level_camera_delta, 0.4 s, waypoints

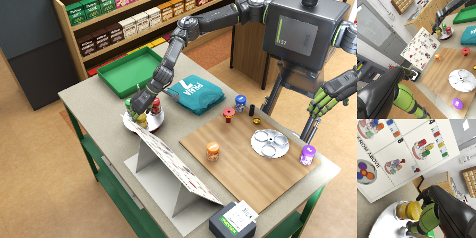R -218 1018 986, -24 94 23, -69 0 -73, 39, tips 15 9 124, 15 84 125, 6 44 73, -10 41 63, -22 40 57. L 428 753 743, 0 100 0, 98 -1 21, 96, tips 15 12 123, 21 -106 124, 4 -106 125, -13 -107 122, -28 -104 102. Base. Camera 1955, -4 73 69, 100 6 0

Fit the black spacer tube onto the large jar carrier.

R501494499500500500499t500500500i500500500m500500501r500499502l500499501 L500500500 B500500500
